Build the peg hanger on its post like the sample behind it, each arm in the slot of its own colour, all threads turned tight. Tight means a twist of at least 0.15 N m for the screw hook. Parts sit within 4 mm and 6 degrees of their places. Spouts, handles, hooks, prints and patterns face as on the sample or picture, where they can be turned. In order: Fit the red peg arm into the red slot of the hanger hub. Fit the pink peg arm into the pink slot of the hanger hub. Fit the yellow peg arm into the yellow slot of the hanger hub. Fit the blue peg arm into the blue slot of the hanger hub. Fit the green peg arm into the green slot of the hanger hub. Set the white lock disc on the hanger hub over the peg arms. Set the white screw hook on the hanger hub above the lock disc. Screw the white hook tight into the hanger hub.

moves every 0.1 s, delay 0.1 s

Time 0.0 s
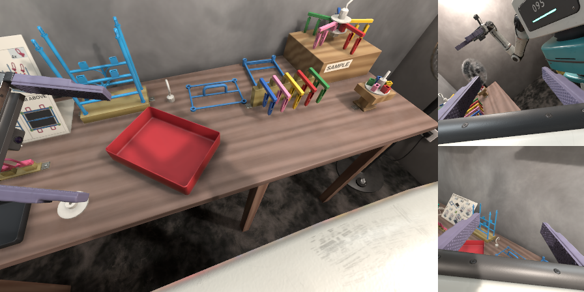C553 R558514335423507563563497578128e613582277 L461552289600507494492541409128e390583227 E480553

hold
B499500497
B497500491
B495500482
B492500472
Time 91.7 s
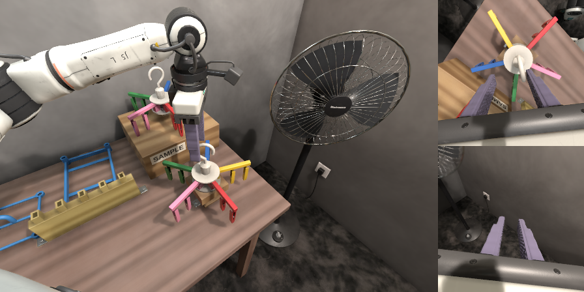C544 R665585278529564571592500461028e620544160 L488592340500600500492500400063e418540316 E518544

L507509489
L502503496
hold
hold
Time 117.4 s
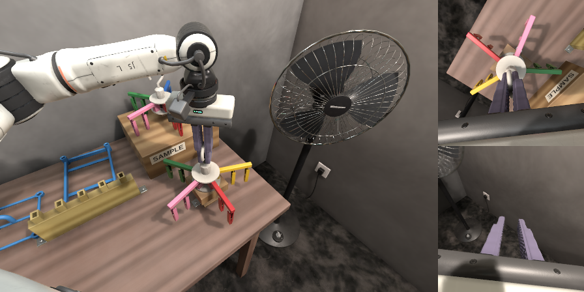C544 R665585278529564571592500461028e620544160 L492596335500600500401500516007e419538316 E518544

L500500500500523500500
L500500500500547500500
L500500500500555500500
L500500500500552500500
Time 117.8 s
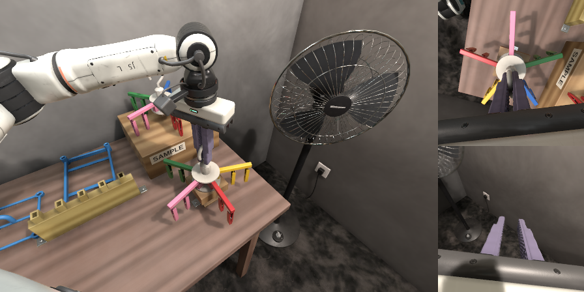C544 R665585278529564571592500461028e620544160 L492596335500600500417500556007e419538316 E518544

L500500500500533500500
L500500500500513500500
hold
hold
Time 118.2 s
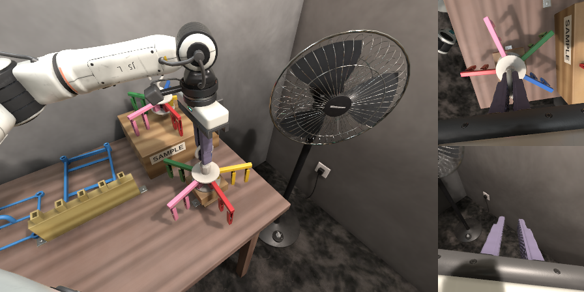C544 R665585278529564571592500461028e620544160 L492596335500600500444500583007e419538316 E518544

L500500500500502500533
hold
hold
hold
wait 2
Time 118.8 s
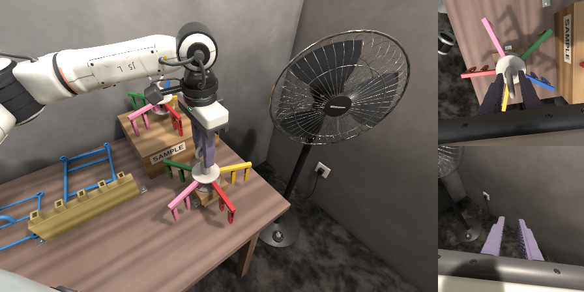C544 R665585278529564571592500461028e620544160 L492596335500600500445500584040e419538316 E518544

L500498500
L500487500
L500473500
L499460500e503478500
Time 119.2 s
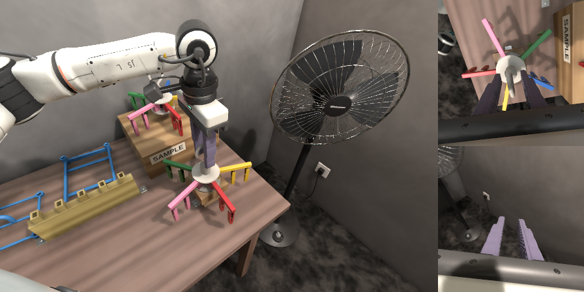C544 R665585278529564571592500461028e620544160 L492592335500600500446500584040e420536317 E518544

L497454497e499474498
L486462485e487473493
L474475473e473481488
L467487465
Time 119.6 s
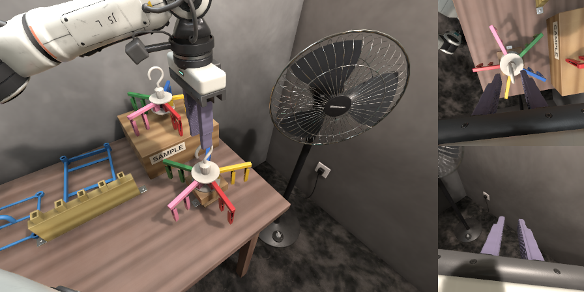C544 R665585278529564571592500461028e620544160 L487575331500600500446500584040e414525314 E518544

L466495464
L471498470
L479499478
L489500488
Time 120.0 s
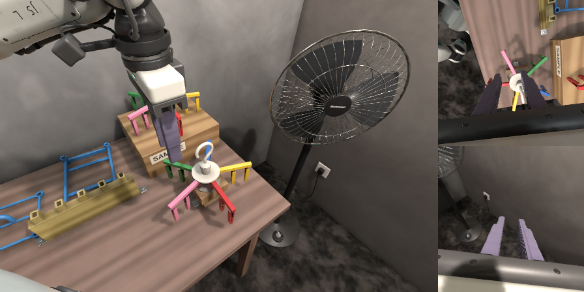C544 R665585278529564571592500462028e620544160 L474572317501600501446500584040e402526307 E518544

hold
hold
hold
hold
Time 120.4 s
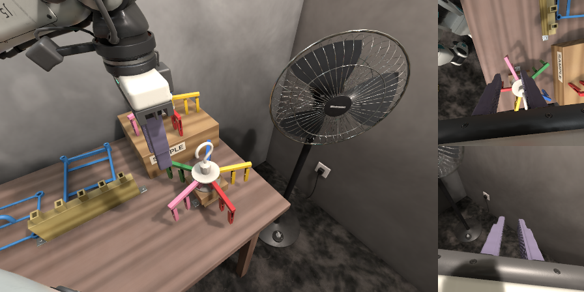C544 R665585278529564571592500461028e620544160 L473572315500600500446500584040e401526307 E518544

hold
hold
hold
hold
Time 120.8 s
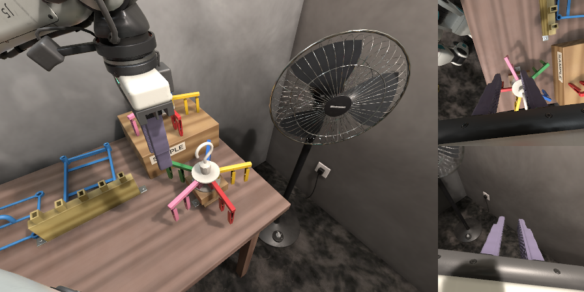C544 R665585278529564571592500461028e620544160 L473572315500600500446500584040e401526307 E518544

hold
hold
hold
hold
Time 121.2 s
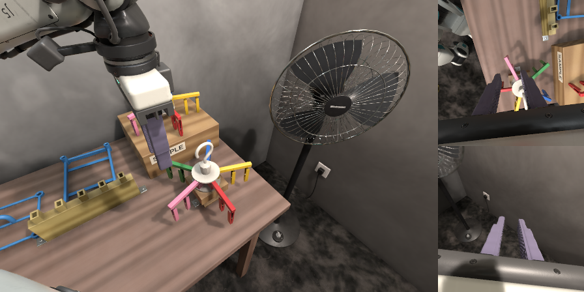C544 R665585278529564571592500461028e620544160 L473572315500600500446500584040e401526307 E518544

done
